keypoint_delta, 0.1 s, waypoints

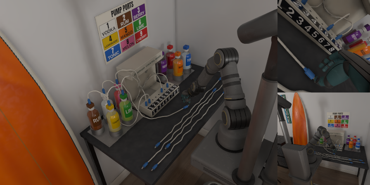R 196 1029 1169, 8 100 4, -50 0 87, 23, tips 13 21 104, 20 57 106, 5 57 105. Base. Camera 1072, -7 62 78, 99 11 0

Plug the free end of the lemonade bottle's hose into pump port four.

R486528486501500500499500500t500500500i500500500 B500500500
